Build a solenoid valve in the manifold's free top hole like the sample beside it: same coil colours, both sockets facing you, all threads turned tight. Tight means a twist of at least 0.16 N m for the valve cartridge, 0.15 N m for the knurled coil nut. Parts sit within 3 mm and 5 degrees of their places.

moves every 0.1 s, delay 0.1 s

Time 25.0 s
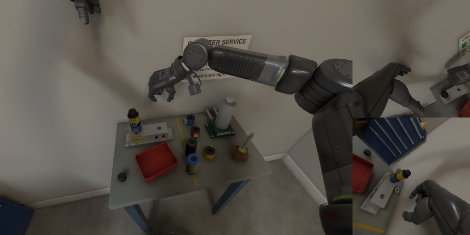C544 R485585361492594532401496487023t515517625i516567625m506544574r490540566l479539559e581541315 L454514347500600500521500402096t515512623i521394624m504394625r487393622l472396602e416519284 E488538

R480516509504491500500t500505500i500495500
R483513508503492501500t500505500i500495500
R488508505502494501500t499505500i500495500
R493505502t499506500i500495500
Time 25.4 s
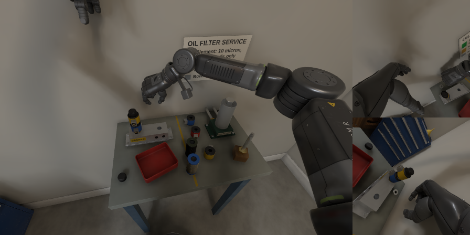C544 R479590365489593535403497477015t516522625i516562626m506544574r490540566l479539559e575545318 L454514347500600500521500402096t515512623i521394624m504394625r487393622l472396602e416519284 E488538

R497501501501498500500t499506500i500495500
Rt500506500i500495500
R500499499t501506500i501494500
Rt501506500i501494500 L500499499
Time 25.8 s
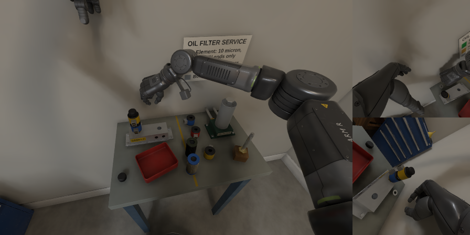C544 R478591365487593535403497474004t515530625i516555626m506544574r490540566l479539559e573547318 L454514347500600500521500402096t515512623i521394624m504394625r487393622l472396602e416519284 E488538

Rt500506500
Rt500506500
Rt500506500
Rt500506500
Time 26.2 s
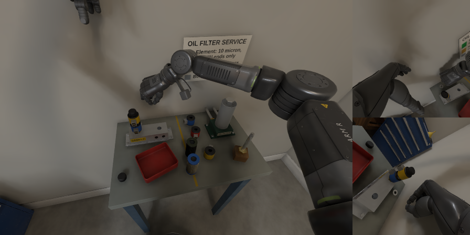C544 R478591365488593535403497474000t515537625i517550625m506544574r490540566l479539559e573547318 L454514347500600500521500402096t515512623i521394624m504394625r487393622l472396602e416519284 E488538

Rt500506499
Rt500505498i500497499r500500499
R501499499m500500498r500500498l500500499
Rt500505498i500495498m500500497r500500497l500501498
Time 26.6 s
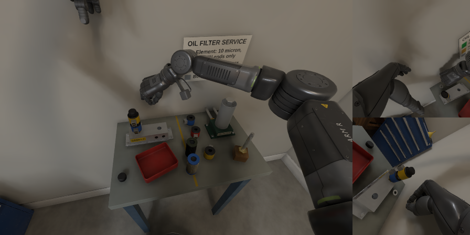C544 R478591365488593535403497474000t515539625i517550625m506544574r490540566l479539559e573547318 L454514347500600500521500402096t515512623i521394624m504394625r487393622l472396602e416519284 E488538

Ri501496499m500500497r500500497l500500498
Rt500505499i500498499m500500497l500501498
Rt500504499i500499500m500500499
hold
Rt500503499i500501500m500500502r500500501l501500501
Rt501505498i501498499
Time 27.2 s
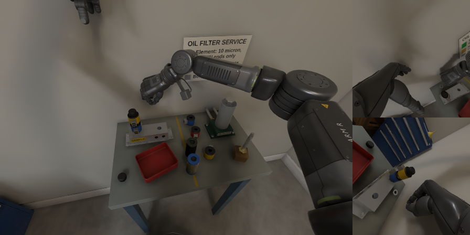C544 R478591365488593535403497474000t515538625i517550625m506544571r490540563l478540557e573547318 L454514347500600500521500402096t515512623i521394624m504394625r487393622l472396602e416519284 E488538

Rm500500501
Rt500504499i501500500
Rt500505499i500500499
Rm500500499r500500499
Rt500504499i499501500
Ri500501500m500499500r500501500
Rm500500501r500500501
hold
Ri500502500
Rt501503498
hold
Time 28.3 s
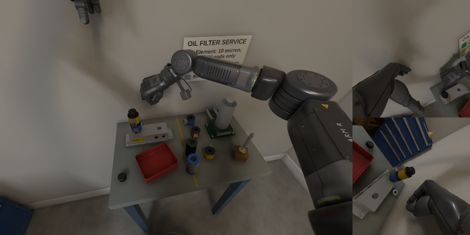C544 R478591365488593535403497474000t514537625i518549625m506544572r490540564l479540558e573547318 L454514347500600500521500402096t515512623i521394624m504394625r487393622l472396602e416519284 E488538

Rt500504499i500501500
Rt500506499i500499500m500500499r500500499l500500499
Rm500500498r500501498
R499500499t500504499i500501500l500500498
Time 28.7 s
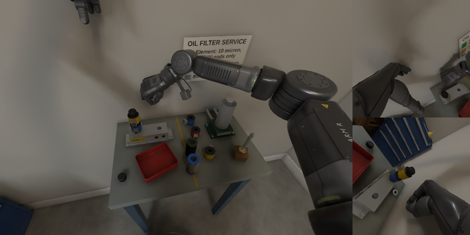C544 R478591365488593535403497474000t515537624i518549625m506544572r490540564l479540558e573547318 L454514347500600500521500402096t515512623i521394624m504394625r487393622l472396602e416519284 E488538

R497504499500500501500t500504498i500499499m500500498r500501498
R493511499500498502500
R490517499499497503500l500500499
R487521499499496504500m500500499e490517502
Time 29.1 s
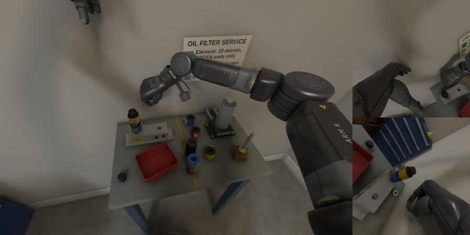C544 R477593365486593535404496473000t514539624i517551625m506544569r490541561l479540556e573549319 L454514347500600500521500402096t515512623i521394624m504394625r487393622l472396602e416519284 E488538

R486524499499496505500t501503499e489519502
R485525499499496505500i501497499
R485525499499496505500
R485521499499496504500
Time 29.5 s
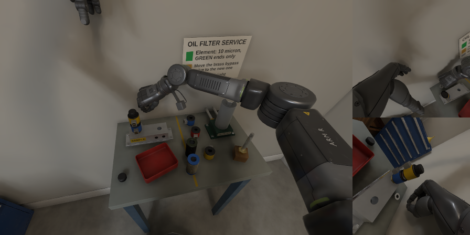C544 R471603365479592532406489468000t515540623i517551625m506544569r490541561l479540555e569557319 L454514347500600500521500402096t515512623i521394624m504394625r487393622l472396602e416519284 E488538

R485518498499497502500i500497499
R485515498498497501500
R485514497498497500500
R486514497498497499500
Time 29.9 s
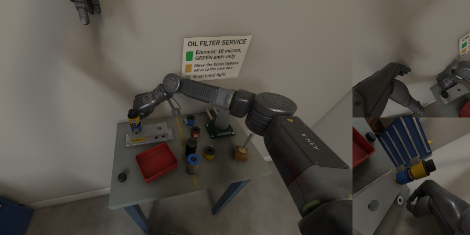C544 R464612365474592529408485464000t515540623i518551625m506544569r490541561l479540555e561565320 L454514347500600500521500402096t515512623i521394624m504394625r487393622l472396602e416519284 E488538

R488512497499497499500
R490510498499498499500
R491509497499498500500
R493507498499499500500
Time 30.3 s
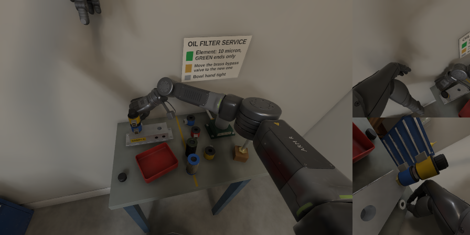C544 R460617364474593526409486461000t515539623i518551625m506544569r490541561l479540555e556567319 L454514347500600500521500402096t515512623i521394624m504394625r487393622l472396602e417519284 E488538

R496507498
R499507499
R500506499
hold
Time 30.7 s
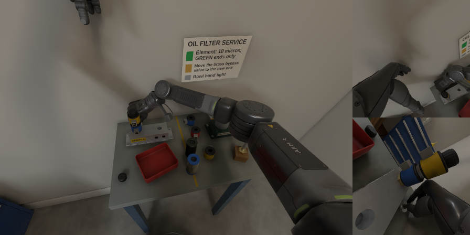C544 R458620364474593525409485460000t515539623i518551625m506544569r490541561l479540555e553569319 L454514347500600500521500402096t515512623i521394624m504394625r487393622l472396602e417519284 E488538

R500500499
hold
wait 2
R502499499
R504500500
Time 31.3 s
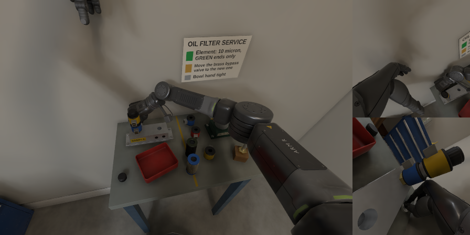C544 R458621364474593525409485460000t515539623i518551625m506544569r490541561l479540555e553570319 L454514347500600500521500402096t515512623i521394624m504394625r487393622l472396602e416519284 E488538

R504500500
Rt500504499i501493497
R501500499t501507499i502490497
Ri501490497
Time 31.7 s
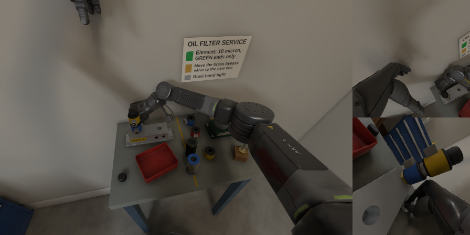C544 R459621364474593525409485460000t515539623i518550625m506544569r490541561l479540555e553570319 L454514347500600500521500402096t515512623i521394624m504394625r487393622l472396602e416519284 E488538

R501501499
R502501499t501508497i500493497
R506501500501501500500r499500499
R511500501502503500500t501506498i500495498
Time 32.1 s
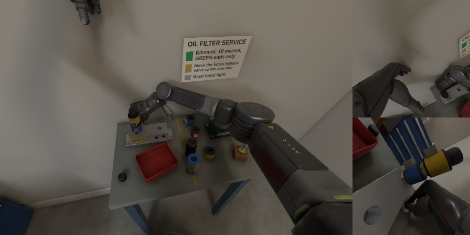C544 R459621364474593525409485460000t514540624i518549625m506544569r490541561l479540555e554570319 L454514347500600500521500402096t515512623i521394624m504394625r487393622l472396602e417519284 E488538

R515500502502504501500t502509498i500494498r499500500
R518500502502504501500i501492497
R519500502503505500500r500500501
R519500501503507500500
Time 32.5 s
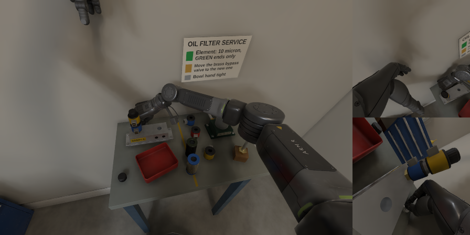C544 R465621365474592529408485464000t514539625i517549625m506544569r489541561l478540555e560570319 L454514347500600500521500402096t515512623i521394624m504394625r487393622l472396602e416519284 E488538

R519500502503508499500
R519500502502508499500
R519500502501508498500
R520499502500509498500
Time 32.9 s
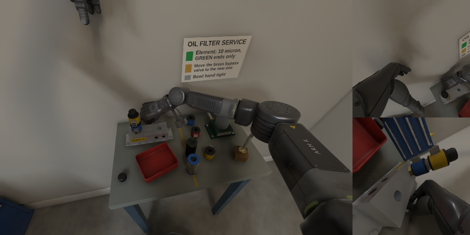C544 R472621367478591535404487474000t514540625i517550625m506544569r490541561l478540555e569569318 L454514347500600500521500402096t515512623i521394624m504394625r487393622l472396602e416519284 E488538

R520499502499509498500
R520500501499509498500
R519499501499510498500
R519499501499513499500
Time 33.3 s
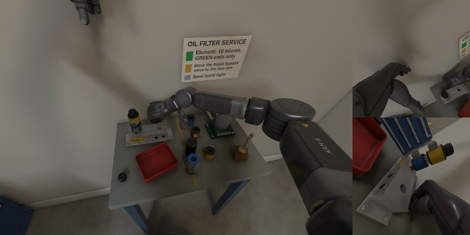C544 R480621367485592536402490485000t514540625i517550625m506544569r490541561l478540555e575566317 L454514347500600500521500402096t515512623i521394624m504394625r487393622l472396602e416519284 E488538

R518499502499516499500
R517499501500518500500t502508498i501494498
R516499501499519500500t502508497i501491496
R515499500498520500500
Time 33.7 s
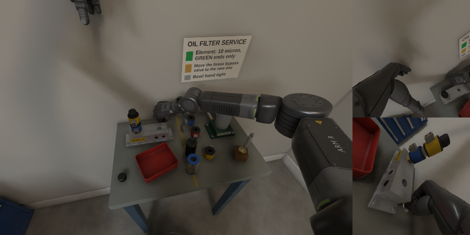C544 R488621368494592538401490507000t514540625i517550625m506544569r490541561l478540555e581561316 L454514347500600500521500402096t515512623i521394624m504394625r487393622l472396602e416519284 E488538

R515499500496520501500i501493497
R515499499493519502500i502490497
R515499498491517504500t502509497i502489496r500500499
R514499498490516505500t502510497i502487495m500500499
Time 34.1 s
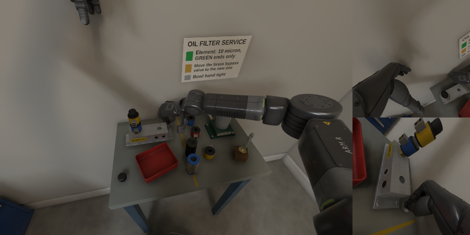C544 R495621368501595530407490536000t514540624i517550625m506544569r490541561l478540555e586560314 L454514347500600500521500402096t515512623i521394624m504394625r487393622l472396602e416519284 E488538

R513500496489516505500i501489496l501500499
R513500495489516506500t502508498i502491497
R512500494489515506500
R511500494491514506500m500500501l500500501
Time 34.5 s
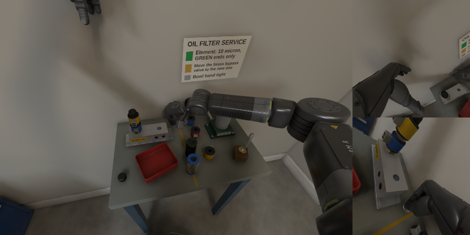C544 R499621367499598518417489554000t513539624i517549625m506544568r490541560l479540554e589562313 L454514347500600500521500402096t515512623i521394624m504394625r487393622l472396602e416519284 E488538

R507501495493510505500t502504499i500499500r500500501
R504501496496506503500i499500500m500500503r500500502l500500502
R502501497498503501500i499499500m500500503r500499503l501500503
Rt502509497i501493497l501500502
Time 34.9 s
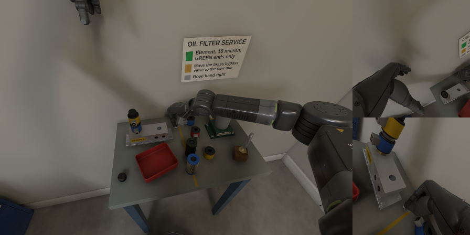C544 R501621365494599510425489565000t514540624i517551625m506544570r490541562l478540556e593563311 L454514347500600500521500402096t515512623i521394624m504394625r487393622l472396602e416519284 E488538

Rt503514495i502487495m500500499r500500499l500500499
Ri502486494m500500497r500500497
Rt502514495i502485494l500500498
Rt503515494i503484493m500500497r500500497l501501498
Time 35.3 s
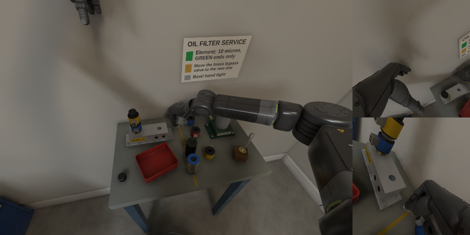C544 R502621365494599510425489566000t513541624i517550625m506544569r490540561l478540556e593563311 L454514347500600500521500402096t515512623i521394624m504394625r487393622l472396602e416519284 E488538

R500501499t503516494i503483493m500500497r500501497l501501498 L499499498
R500500499t504517494m500500497l501501498 L497499497
R500498498m500500497r500501498l500501498 L492501495e490498495
R501492497t503506498i500494498m500500497r500501498l500500498 L483503490e478497488
R503485494500499499500t503504499i500497499m500501499r500501499l500500499 L471505483e465496479
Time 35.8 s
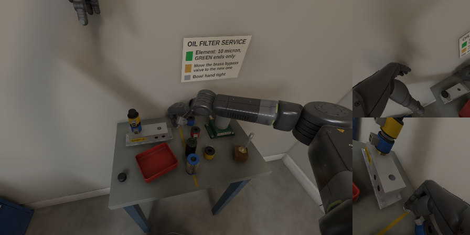C544 R502621365494599509425490566000t513541624i518549625m506544565r490541558l479541553e593563311 L453515347500600500521500402096t515512623i521394624m504394625r487393622l472396602e415519283 E488538

R509478488499499499500t502497500i499505501m500500503r500500502l501500501 L461507477e456497471
R516476481498499499500t502488500i498515501m500500508r500499504l501498506 L453508473e452498464
R525475474498499499500t502483500i498521501m500499509r500498507l500499504 L451509472e453498459
R530477468497499498500i498521500m500500507r500499506 L452510472e458507463
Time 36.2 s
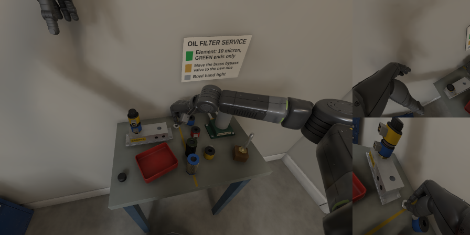C544 R506614361495600508425491565000t514537624i517553626m506544567r490541559l479541554e597559308 L439517339500600500521500402096t515512623i521394624m504394625r487393622l472396602e399518273 E488538

R534477465496499498500t500492500i499511499m500500502l500500502 L452510473e463514467
R535477465496499498500m500500502r500500502 L451511473e466520469
R535478465496498498500m500500501 L451511473e470519469
R536476466496498498500r500500501l500500502 L450510472e472518466
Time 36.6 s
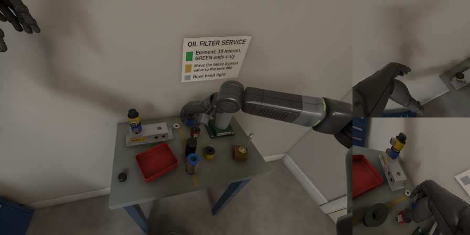C544 R518606348497600504424495565020t515523625i515572626m506543573r490540565l479540558e610554300 L420522329500600500521500402096t515512623i521394624m504394625r487393622l472396602e383522259 E488538

R538476468497499498500 L451510472
R541475473498499498500 L452510473
R543475479 L456509475
R545474485498498499500 L462507479
